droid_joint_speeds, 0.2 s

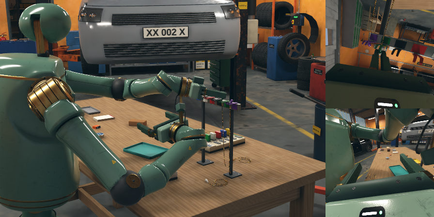R joints 39 34 -33 98 -69 87 -110, 415 -70 227, -29 95 10, 95 27 17, 110. L joints 83 0 -73 81 26 -77 91, 655 -110 305, 93 -27 -23, 28 96 -1, 7. Torso joints 333. Base. Camera -12 -1381 595, 32 92 -23, 94 -33 -2

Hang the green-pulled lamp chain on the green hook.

[0.00, 0.00, 0.00, -0.01, 0.00, 0.00, 0.00, 0.00, -0.12, 0.06, -0.10, 0.07, -0.48, 0.16, 0.19, 1.00, 0.000, 0.000, 0.000, 0.00]
